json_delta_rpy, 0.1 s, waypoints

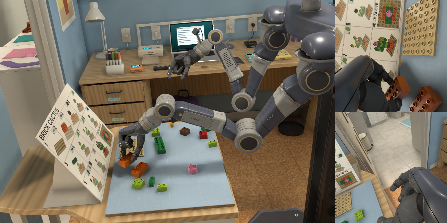R 487 -244 1039, 42 62 -67, 76 -64 -11, 36, tips 15 12 125, 15 82 125, 6 44 74, -10 40 66, -22 39 60. L 684 132 900, 33 39 -86, -76 65 1, 16, tips 15 -25 124, 15 -66 125, 6 -45 62, -10 -42 56, -22 -41 51. Base. Camera 518 1197 1606, 1 -89 -45, -100 3 -8

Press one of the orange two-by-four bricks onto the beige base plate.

{"right": {"position": {"x": 0.0, "y": 0.6, "z": 0.1}, "rotation": {"roll": 0.0, "pitch": -0.1, "yaw": 0.0}, "thumb": {"thumb_x": -0.1, "thumb_y": 0.3, "thumb_z": 0.0}, "index": {"index_x": -0.4, "index_y": -0.3, "index_z": -0.2}, "middle": {"middle_x": 0.0, "middle_y": 0.0, "middle_z": -0.1}, "ring": {"ring_x": -0.1, "ring_y": -0.6, "ring_z": 0.1}, "little": {"little_x": 0.8, "little_y": -0.4, "little_z": -0.4}}, "left": {"position": {"x": -3.2, "y": -30.8, "z": 0.3}, "rotation": {"roll": 0.1, "pitch": -0.6, "yaw": 9.0}, "grip": 0.02, "thumb": {"thumb_x": 1.1, "thumb_y": -12.4, "thumb_z": -2.8}, "index": {"index_x": 1.7, "index_y": 12.1, "index_z": -3.0}, "middle": {"middle_x": 0.0, "middle_y": 0.0, "middle_z": -0.1}, "ring": {"ring_x": -1.0, "ring_y": -1.9, "ring_z": -0.9}, "little": {"little_x": 0.0, "little_y": -0.9, "little_z": 0.1}}, "base": {"forward": -0.2, "left": 0.2, "turn_left": 0.0}}
